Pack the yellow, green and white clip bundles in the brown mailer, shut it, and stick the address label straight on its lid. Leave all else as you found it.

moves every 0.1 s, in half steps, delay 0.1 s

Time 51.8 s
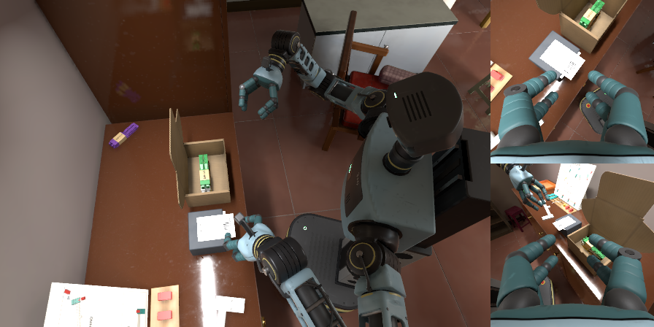C559 R506669398455541421413502550046t519469631i519531631m481531631r481469631e575706457 L497688311463580548575495566044t519530631i519470631m481469631r481530632e560660224

B501478566
B501479561
B501481555
B501483549
B501486542
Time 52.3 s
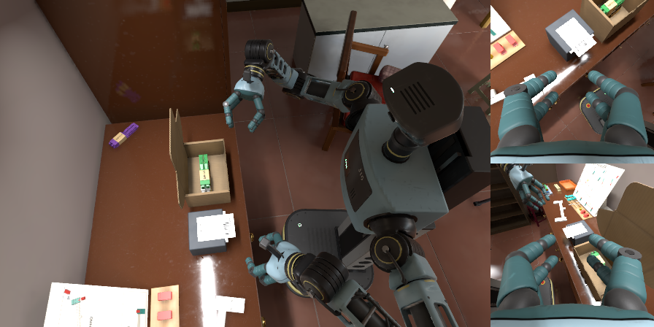C559 R497669384476541412404502528046t519469631i519531631m481531631r481469631e550706458 L509688298453580537556495582044t519530631i519470631m481469631r481530632e592660228

B500488535
B500491528
B500493521
B500496513
hold
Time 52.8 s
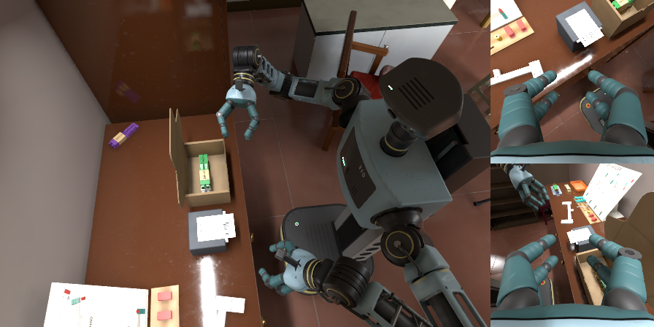C559 R494669376487541410401502515046t519469631i519531631m481531631r481469631e537706457 L517688292448580531546495589044t519530631i519470631m481469631r481530632e607660233

hold
hold
R486498515510498503500t500505500i500495500m500495500r500505500 L484494505500510500500t500499500i500502500m500503499r500496499
R468498531520496503500 L465490506502518499500t500495499i500508499m500509498r500491498
R447498546531496505500 L440486519499528496500t500498500i500503500m500503499r500496499e322660484
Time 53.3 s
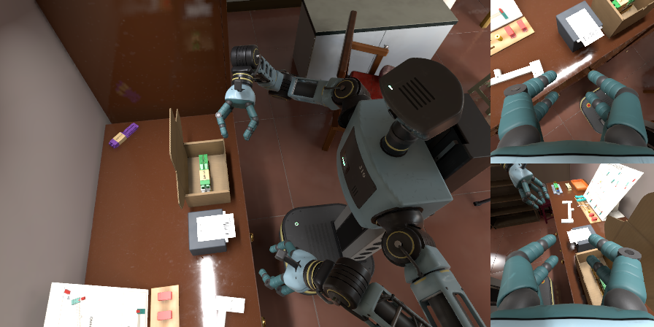C559 R493669377488543411401500514043t519471631i519530631m481530631r481470631e536706456 L516688292449580532548495588043t519530631i519471631m481471631r481529631e607661233

R432498557539496506500t500504499i500493499m500493499r500507499 L420482529495536494500t500494499i500509498m500509498r500491498e288652518
R426496564546496509500t500511498i500483496m500483496r500517496 L405476557485544496500t500499500i500502500m500502500r500498500e269600557
R424494573549496509500t500504499i500494499m500494499r500506499e465408493 L398470581476548498500t500494499i500509498m500508498r500491498
R422496579549498509500t500497501i500504501m500504501r500496501e476400500 L398466591470544500500t500501501i500497501m500497501r500504501
R424496583550498511500i500509502m500509502r500491502e489394508 L399464593470542502500
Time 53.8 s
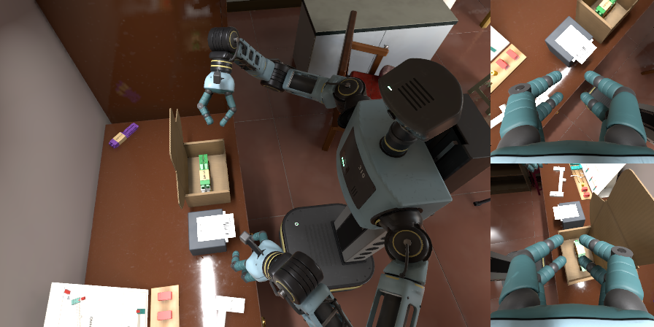C559 R477669389488567426401493509021t519480630i519517629m481517629r481482629e528692455 L498684300462584540569497572028t519524630i519479630m481479629r481520629e567686237

R422496579550500511500e489388498 L399462593471542504500m500495502e367444607
R417494573551500512500e485396479 L397464590472542506500e392428603
R408494560549498513500 L395462587473540507500
R398496540548496515500 L394462585474540509500
R406508521542494514500 L394460585474538512500
